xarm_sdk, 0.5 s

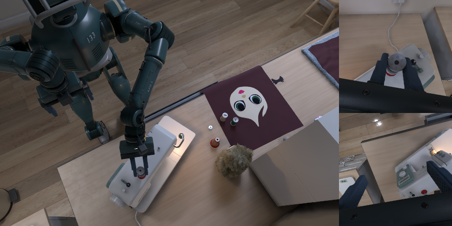R 405 -97 516, 0 0 -100, 0 100 0, 110. L 669 -1 358, 66 -25 -71, -34 -94 1, 27. Camera 841 -11 1208, -34 22 -91, 49 87 3
right.set_servo_cartesian([405.2, -97.1, 515.6, 179.9, 0.0, 179.9])
right.set_gripper_position(850)
left.set_servo_cartesian([669.0, -0.9, 358.1, 178.8, -44.8, -19.4])
left.set_gripper_position(210)

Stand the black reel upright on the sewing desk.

right.set_servo_cartesian([405.2, -96.8, 515.6, 179.9, 0.0, 179.9])
left.set_servo_cartesian([635.2, 12.7, 392.9, 179.0, -44.8, -19.3])
left.set_gripper_position(173)
